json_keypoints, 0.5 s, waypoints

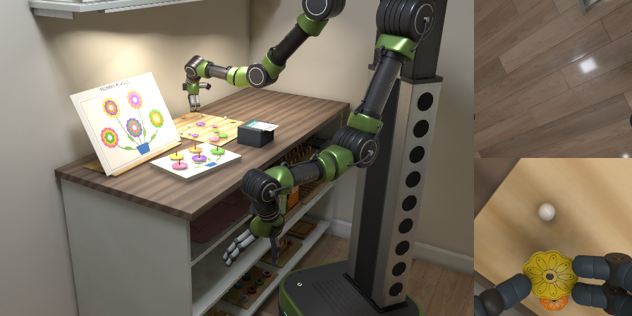R 409 -779 842, 0 -1 -100, 8 100 -1, 29, tips 0 -24 129, 12 22 130, -12 21 130. L 565 325 766, 32 -11 -94, -95 -7 -31, 126, tips 0 75 145, 12 -74 147, -12 -74 147. Base. Camera 1011 1373 1538, -33 -86 -39, -94 35 1
{"right": {"points": [408.6, -778.4, 962.2, 407.3, -803.4, 842.4, 411.0, -754.9, 842.0], "thumb": [0.0, -24.3, 128.9], "index": [11.5, 22.2, 130.3], "middle": [-11.5, 20.7, 130.4]}, "left": {"points": [527.0, 338.3, 878.4, 496.3, 319.9, 742.6, 634.6, 330.6, 788.4], "thumb": [0.0, 75.2, 145.4], "index": [11.5, -74.1, 146.5], "middle": [-11.5, -74.1, 146.5]}, "base": [0.0, 0.0, 0.000]}

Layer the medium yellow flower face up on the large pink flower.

{"right": {"points": [483.1, -583.4, 1002.5, 482.5, -602.4, 882.9, 483.9, -568.7, 882.3], "thumb": [0.0, -22.2, 127.8], "index": [11.5, 20.8, 129.9], "middle": [-11.5, 18.8, 129.4]}, "left": {"points": [527.1, 338.9, 878.1, 496.4, 320.3, 742.3, 634.7, 331.0, 788.2]}, "base": [-0.1, 0.0, 0.000]}
